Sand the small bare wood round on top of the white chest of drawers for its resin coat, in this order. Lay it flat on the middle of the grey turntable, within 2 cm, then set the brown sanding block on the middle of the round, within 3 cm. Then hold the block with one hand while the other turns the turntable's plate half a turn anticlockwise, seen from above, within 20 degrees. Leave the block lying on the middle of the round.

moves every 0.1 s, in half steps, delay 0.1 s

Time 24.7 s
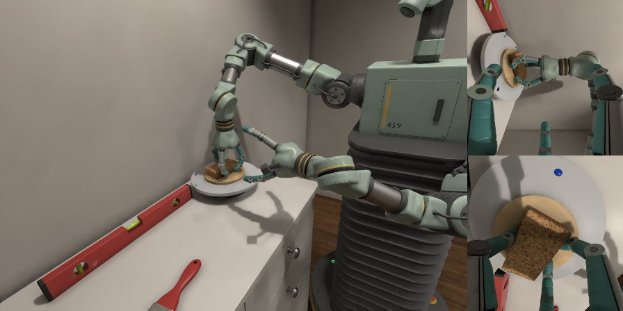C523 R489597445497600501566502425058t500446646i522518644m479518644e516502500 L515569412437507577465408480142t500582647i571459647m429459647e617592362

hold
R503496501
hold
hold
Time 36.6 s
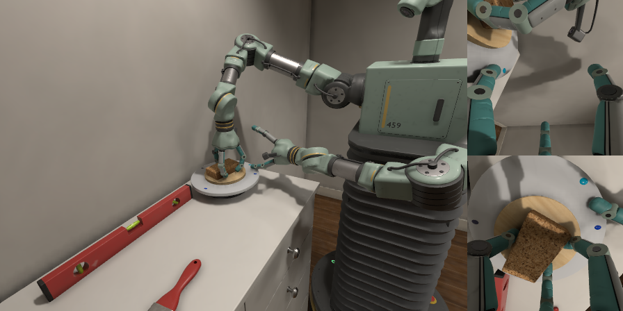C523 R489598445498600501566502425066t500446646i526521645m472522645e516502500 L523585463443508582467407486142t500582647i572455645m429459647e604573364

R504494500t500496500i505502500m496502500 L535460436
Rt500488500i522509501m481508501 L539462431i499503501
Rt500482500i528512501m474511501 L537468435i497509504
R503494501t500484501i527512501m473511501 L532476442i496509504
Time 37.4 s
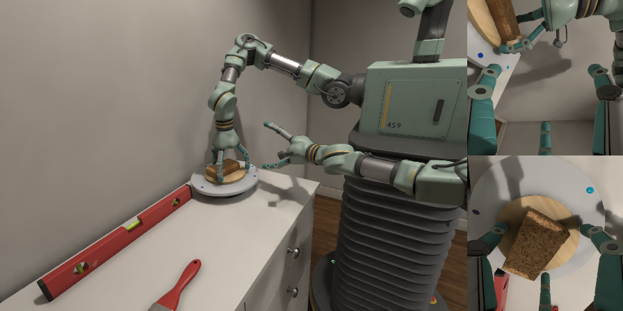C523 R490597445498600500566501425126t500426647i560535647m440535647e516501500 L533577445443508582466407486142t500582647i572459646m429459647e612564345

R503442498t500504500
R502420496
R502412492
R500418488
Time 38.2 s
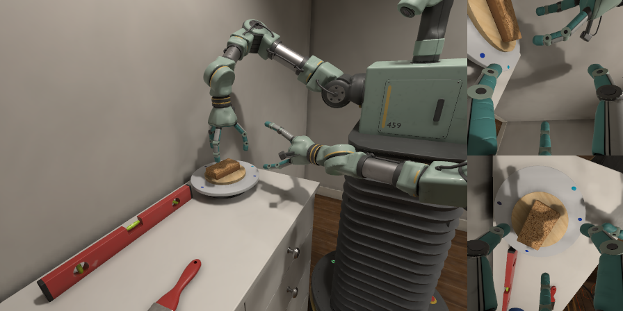C523 R489577442498600500566502425123t500430647i560535647m440535647e522491499 L533577444443508582466407486142t500582647i572459646m429459647e613564344

hold
hold
hold
L504496500
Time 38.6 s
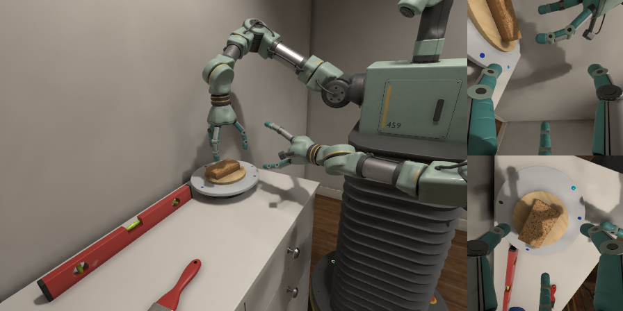C523 R489576442498600500566502425123t500430647i560535647m440535647e522490499 L533577444443508582466407486142t500582647i572459646m429459647e613564344

hold
hold
hold
hold
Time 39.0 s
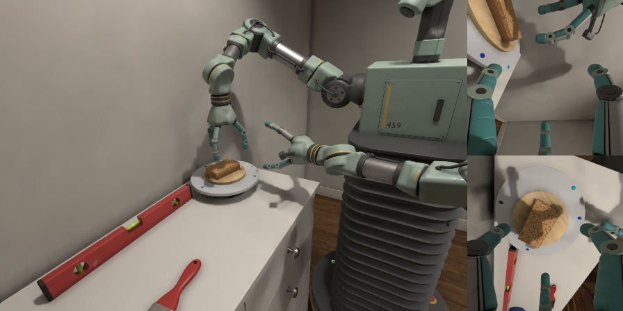C523 R489576442498600500566502425123t500430647i560535647m440535647e522490499 L533577444443508582466407486142t500582647i572459646m429459647e613564344

done
